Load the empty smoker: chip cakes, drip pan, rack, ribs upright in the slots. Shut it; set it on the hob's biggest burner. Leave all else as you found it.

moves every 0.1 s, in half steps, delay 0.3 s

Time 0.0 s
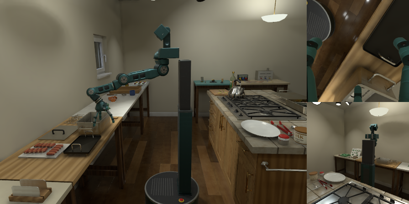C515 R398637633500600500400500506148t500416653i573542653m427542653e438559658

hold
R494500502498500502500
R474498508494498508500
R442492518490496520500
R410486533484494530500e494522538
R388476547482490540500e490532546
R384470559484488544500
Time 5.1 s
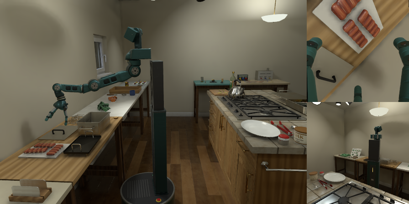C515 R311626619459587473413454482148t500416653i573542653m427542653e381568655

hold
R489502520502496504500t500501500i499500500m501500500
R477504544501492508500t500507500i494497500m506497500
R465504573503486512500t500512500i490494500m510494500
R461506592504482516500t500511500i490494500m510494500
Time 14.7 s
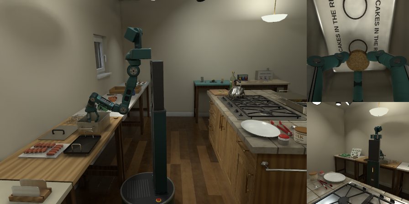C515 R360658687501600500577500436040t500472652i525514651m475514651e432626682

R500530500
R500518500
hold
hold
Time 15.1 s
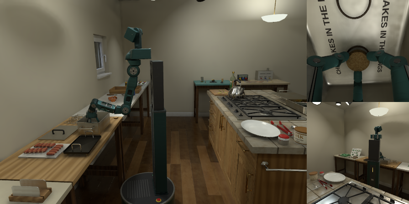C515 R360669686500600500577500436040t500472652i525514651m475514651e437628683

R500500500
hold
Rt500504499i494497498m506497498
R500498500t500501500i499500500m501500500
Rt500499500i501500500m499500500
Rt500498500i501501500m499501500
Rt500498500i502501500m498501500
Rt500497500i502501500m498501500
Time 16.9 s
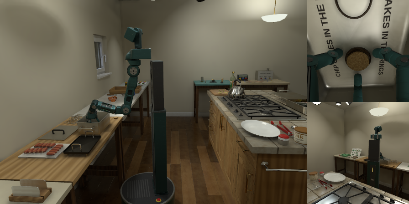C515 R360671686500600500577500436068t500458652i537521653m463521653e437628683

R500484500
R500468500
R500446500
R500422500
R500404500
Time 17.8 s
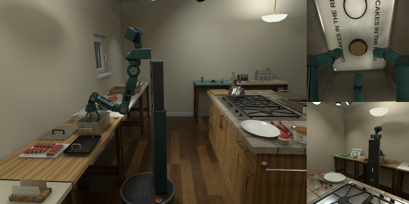C515 R360651686500600500577500436068t500458652i537521653m463521653e432626682

R502456582500534500500
R507498614500546500500
R514518626499550498500
R523524627502550499500
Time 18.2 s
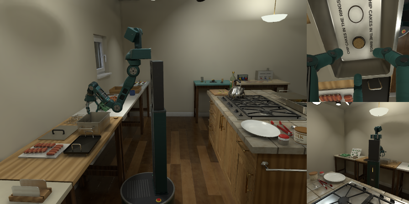C515 R360631692500600500572500430068t500458652i537521653m463521653e419621682

R531524621502548499500
R540524617502548499500
R548524614502548499500
R556524613502548499500
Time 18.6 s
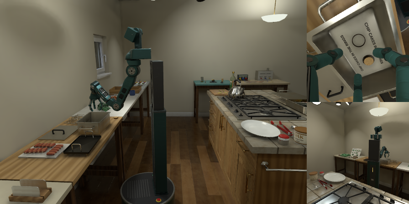C515 R363634718500600500543500410068t500458652i537521653m463521653e419621692

R563524608502548499500
R570524605503548501500
R576522598503546501500
R576522588500544500500
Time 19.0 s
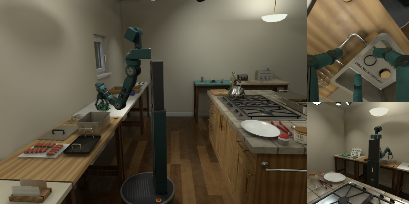C515 R374639742500600499509499400068t500458652i537521653m463521653e422621701

R572518574502538499500
R561514557502530499500
R545510540502522499500
R526506522501512497500
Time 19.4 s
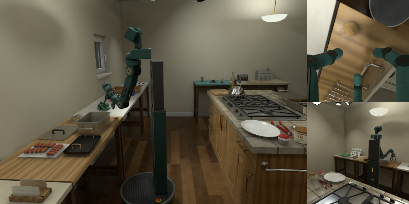C515 R389644762500600499476499403068t500458652i537521653m463521653e428621709

R510502509
R503500501500502500500
hold
R499500498500500500500
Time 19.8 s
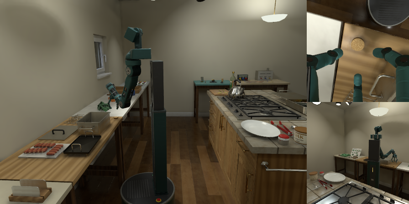C515 R398646769500600500463500407068t500458652i537521653m463521653e431621712

hold
R500504500
R500518500
R499536498
R497556499
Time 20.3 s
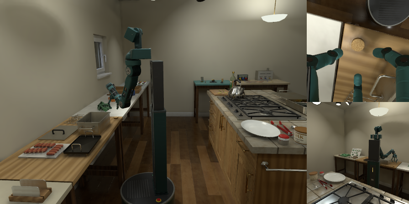C515 R398646769500600500463500407068t500458652i537521653m463521653e431621712

R497568499
R500572500
R500568500
R500558500
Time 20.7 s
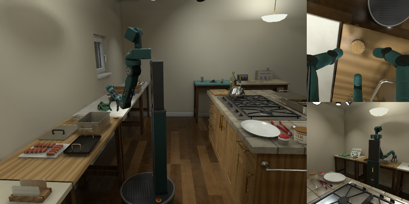C515 R397653769500600500463500407068t500458652i537521653m463521653e433623710

R500546500
R500532500
R500522500
R500512500
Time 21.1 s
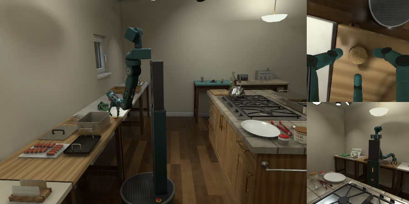C515 R397667769500600500463500407068t500458652i537521653m463521653e436624707

hold
hold
R500500500
Rt500502501i497498500m503498500
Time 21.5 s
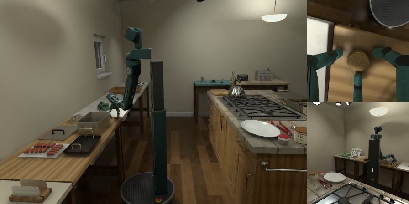C515 R397672769500600500463500407068t500458652i537521653m463521653e437625706

Rt500508501i492495500m508495500
Rt500512500i489494499m511494499
Rt500512500i490494500m510494500
Rt500504499i495497499m505497499
Rt500502500i499499500m501499500
Rt500504499i496498499m504498499
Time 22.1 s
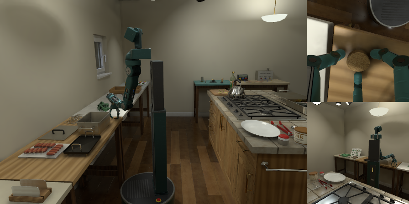C515 R397672769500600500463500407053t500465653i530517653m470517653e437625706

Rt500508498i491495497m509495497
Rt500512496i486492494m514492494
Ri486492494m514492494
R500496500
R500478500
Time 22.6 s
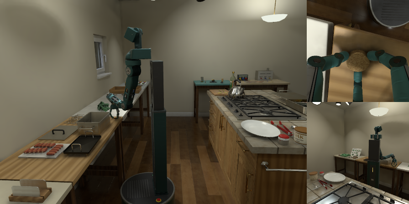C515 R397672769500600500463500407042t500471652i525515652m475515652e437625706

R500456500
R500434500
R499416498
R494396496500498500500
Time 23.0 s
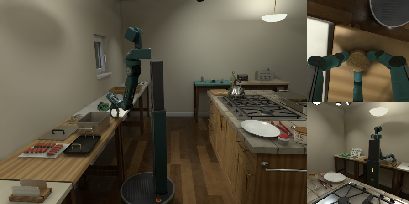C515 R397671769500600500463500407040t500472652i525514652m475514652e437625707

R486390486500492500500
R459410463500480500500
R434440436499468498500
R421470414499458498500
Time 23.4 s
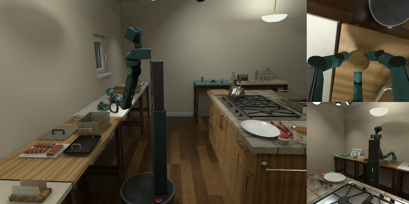C515 R397654769500600500463500407040t500472652i525514652m475514652e433623709

R419488404498456501500
R425500399498454501500
R430500395498454501500
R439500391500454500500
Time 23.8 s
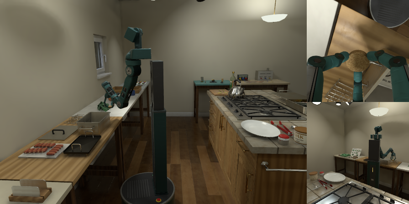C515 R385640757500600501483501401040t500472652i525514652m475514652e426621708

R446500392498456501500
R458500398498460501500
R469500411498466501500
R480500432498474501500
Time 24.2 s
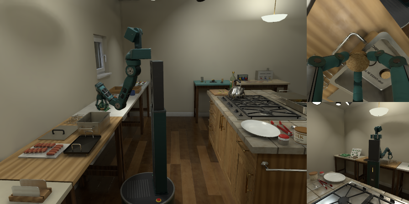C515 R371639735500600501516501401040t500472652i525514652m475514652e423622699

R488500455498482501500
R493500479
R498500494500496500500
hold
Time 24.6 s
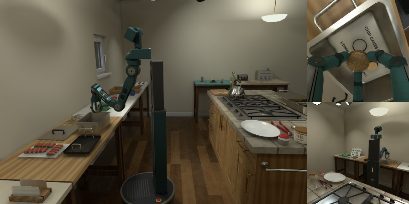C515 R364639717500600500541500409040t500472652i525514652m475514652e422622691

hold
R503522501
R503548501
R503572501
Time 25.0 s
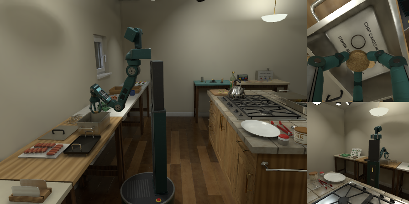C515 R363639714500600500545500411040t500472652i525514652m475514652e422622690

R503584501
R502590499
R500586500
R500568500
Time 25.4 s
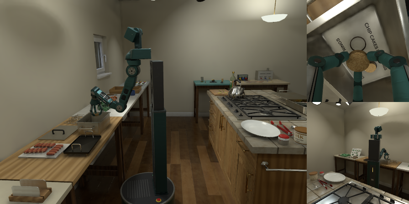C515 R363648714500600500545500411040t500472652i525514652m475514652e427624690

R500548500
R500532500
R500524500
R500514500
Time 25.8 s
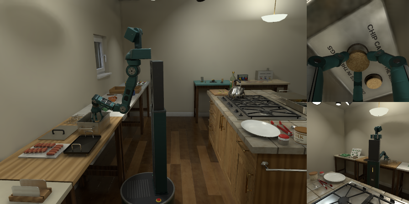C515 R363665714501600500545500411040t500472652i525514652m475514652e433627689

hold
hold
Rt500508497i490495496m510495496
Rt500503499i496498499m504498499
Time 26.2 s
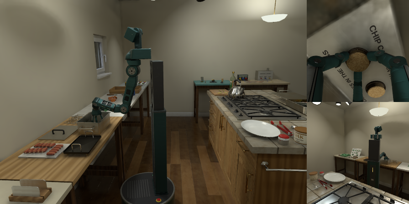C515 R363671714500600500545500411040t500472652i525514652m475514652e435627689

R500498500t500499500i501500500m499500500
Rt500499500i501501500m499501500
Rt500498500i501501500m498501500
Rt500498500i502501500m498501500
Rt500494500i505503500m495503500
Rt500489500i510505500m491505500
hold
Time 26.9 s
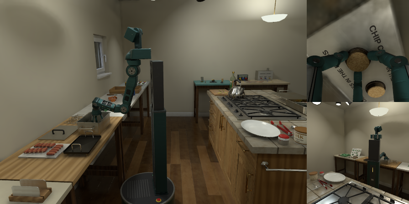C515 R363671714500600500545500411045t500469653i527515652m473516652e435627689

hold
hold
Rm499501500
hold
